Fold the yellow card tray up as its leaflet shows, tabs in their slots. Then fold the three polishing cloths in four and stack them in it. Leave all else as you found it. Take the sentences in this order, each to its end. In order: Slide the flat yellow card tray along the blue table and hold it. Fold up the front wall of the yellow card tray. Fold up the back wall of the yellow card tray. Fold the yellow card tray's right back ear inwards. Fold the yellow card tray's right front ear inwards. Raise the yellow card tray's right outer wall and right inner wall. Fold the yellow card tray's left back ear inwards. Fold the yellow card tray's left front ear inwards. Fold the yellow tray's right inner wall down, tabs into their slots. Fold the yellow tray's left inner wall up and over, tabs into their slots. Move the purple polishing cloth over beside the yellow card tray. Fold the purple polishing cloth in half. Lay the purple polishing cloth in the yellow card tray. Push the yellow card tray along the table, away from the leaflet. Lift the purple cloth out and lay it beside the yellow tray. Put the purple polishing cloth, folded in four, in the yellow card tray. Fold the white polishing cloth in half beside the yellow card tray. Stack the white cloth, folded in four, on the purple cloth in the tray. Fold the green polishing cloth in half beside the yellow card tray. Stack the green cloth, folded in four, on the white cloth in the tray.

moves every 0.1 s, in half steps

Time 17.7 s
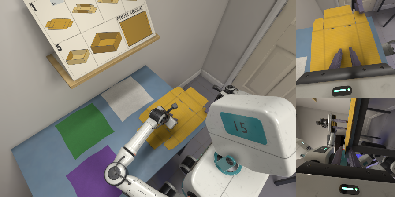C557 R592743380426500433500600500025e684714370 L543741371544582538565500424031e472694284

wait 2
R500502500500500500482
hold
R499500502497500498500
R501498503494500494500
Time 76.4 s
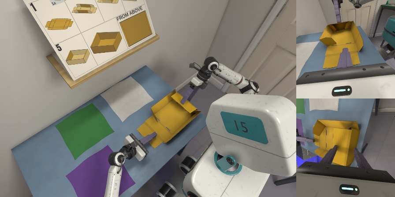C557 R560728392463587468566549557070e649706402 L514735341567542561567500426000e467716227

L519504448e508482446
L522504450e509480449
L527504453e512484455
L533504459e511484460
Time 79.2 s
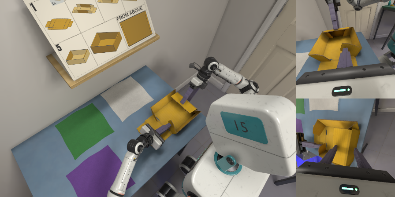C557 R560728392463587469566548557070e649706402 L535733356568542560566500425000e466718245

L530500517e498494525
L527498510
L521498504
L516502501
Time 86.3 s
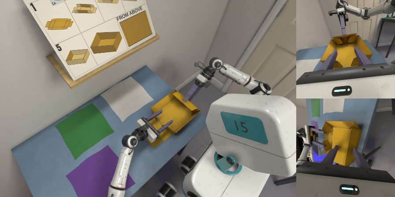C557 R562727394448572453554570548064e662703396 L530725366572526564566501425071e469723250

L504506505500500500496
R500502500500500500500 L504506505
R500502500 L504506505498500499496
L504508505
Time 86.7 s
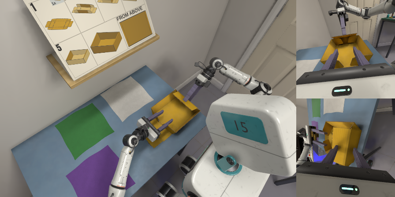C557 R562727394448571453553570547064e662702396 L531725367572526564566500425063e469723251

L504508505500500500496
L504508505
L505508503500500500496
L505510503
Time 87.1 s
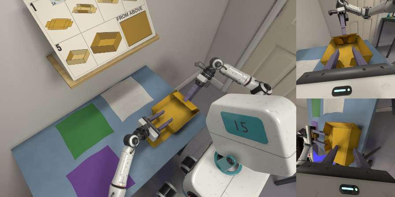C557 R562727394448572454553570548063e662702396 L532726367572526565567501426054e469724252

L505510503498500499496
L505512503
L503510502500502500497
L502512504
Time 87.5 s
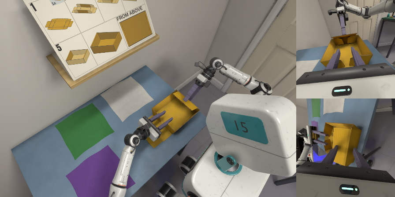C557 R562727394448572454553570548063e662702396 L533726368572526564566501425046e469724252

L504512505
L504512505
L506512502
L504512500
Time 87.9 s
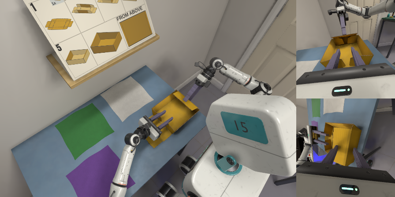C557 R562727394448572454553570548063e662702396 L533727369572526564566501425046e469724253

hold
hold
L503512499
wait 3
R498502499500500500497
R499502502
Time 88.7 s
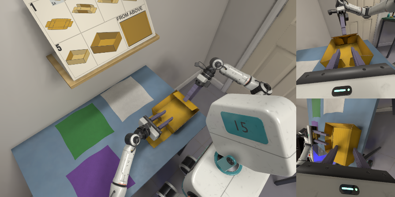C557 R562727394448571453553570547064e662702396 L533727369572526564566501425045e470724253

R499502502499500502500
R501500503
R502500504496502502500 L503512499497500501495
R502502504495502504500
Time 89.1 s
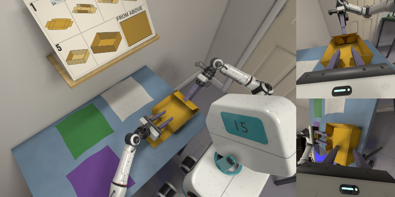C557 R562727394446569452552572546061e663702396 L533727369572526564566501425045e469724254

R501504506 L503514499498500499491
R500502504499500502500
R501502503499500502500
R501502503499500502497
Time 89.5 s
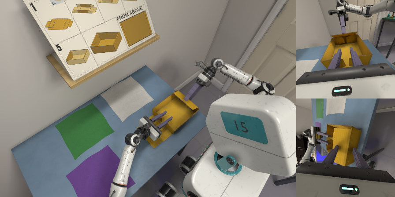C557 R562727395444567451550574545061e665701395 L533728369572526564566500425036e470725253

hold
hold
hold
hold
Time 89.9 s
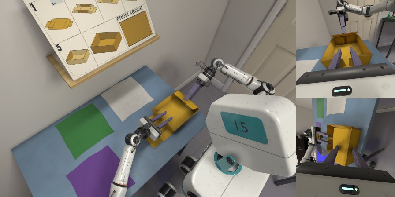C557 R562727395444567451550575544058e665701395 L533728369572526564566500425036e470725253

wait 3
R500504500502500497500
R500506500505500492497
R499508497508500488500
R499508497510500488500
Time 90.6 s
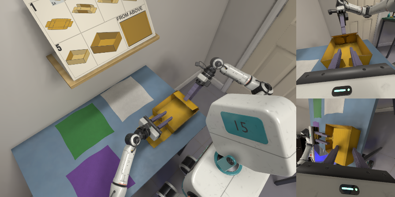C557 R562728395447571453553571547058e663702396 L533728369572526564566500425036e470725253

R499508497511500486495 L501508498
R499508497511500486496
R498510499511500486500
R500510500512500484500
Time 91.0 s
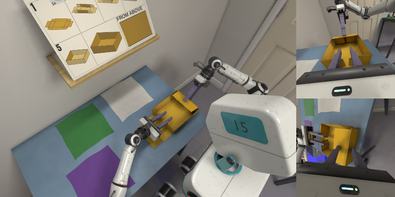C557 R562728394454579459559561552051e658704398 L533728369572526564567500425035e470725253

R500508500512500484500
R500508500512500484496
R498510499512498484500
R500510500514498485497
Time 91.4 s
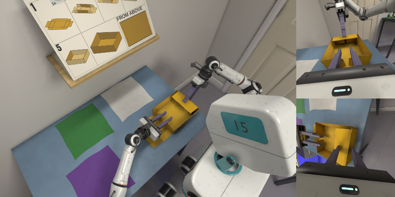C557 R562729394463587467565550557048e651706401 L533728369572526564567500425035e470725253

R500510500514500485500
R502512501512500484497
R502512501512500484500
R502510501512500484500e472494511
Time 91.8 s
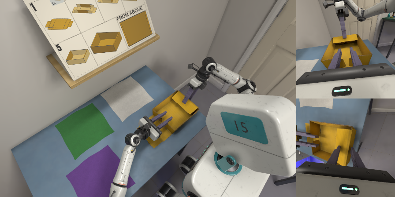C557 R562730394472593475570537561043e645706404 L533728369572526564567500425035e470725253

R502510501512500484500e472488511
R502510501512500484496e475488510
R502510501511500486500e480490509
R502508501510500488500e479488508
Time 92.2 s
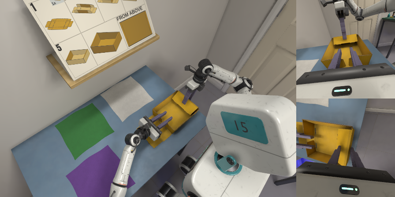C557 R562731395482597483573525564039e639704406 L533728369572526564567500425035e470725253

R502508501508500491500e485490505
R502506501506500494500e493490503
R502504501503500495500
hold
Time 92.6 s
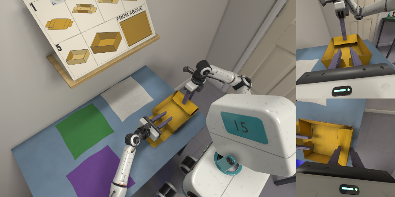C557 R562731395486598487574519565039e637702407 L533728369572526564567500425035e470725253

hold
hold
R502506501
R502506501502500497497e502492501
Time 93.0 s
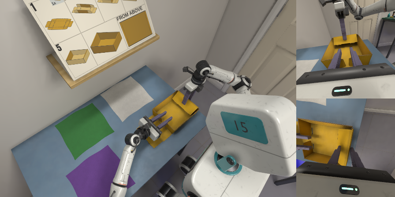C557 R562732395486598487574519565039e637702407 L533728369572526564567500425035e470725253

R503506502505500496500e499486502
R503506502506500494500e496488502
R503508502506500494500e496490502
R503508502507500493500e493490503
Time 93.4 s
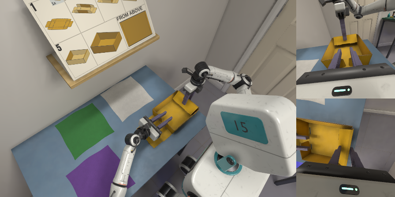C557 R562732395490599491574514566036e636699407 L533728369572526564567500425035e470725253

R503508502507500493500e493490503
R503508502505500492497e491490504
R502506504505500492500e491490504
R502506504506500494500e492490502
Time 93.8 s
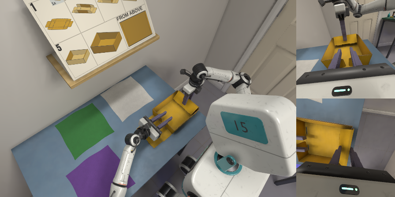C557 R563733395495600495575507566034e634697408 L533728369572526564567500425035e470725253

R503508502507500493500e489490502
R503508502507500493494e489490502
R502508504504500493500e492488502
R502510504503500495490e494492501
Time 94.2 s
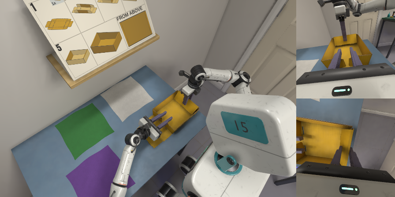C557 R563734395499600499575501566022e633694408 L533728369572526564567500425035e470724253

R502512504503500495500e502490501
R503514502
R504516505500500500490
R506516506e513500499
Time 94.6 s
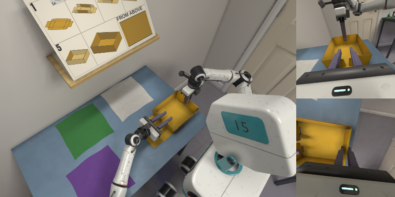C557 R564735396500600500575500566015e633693408 L533728369572526564567500425035e470724253

R505516503501500498492e510496499
R505518503501500498500e508498498
R503518502
hold
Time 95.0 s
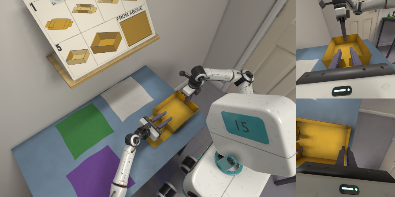C557 R564735397499600500575500566009e635691408 L533728369572526564567500425035e470724253

hold
hold
hold
hold
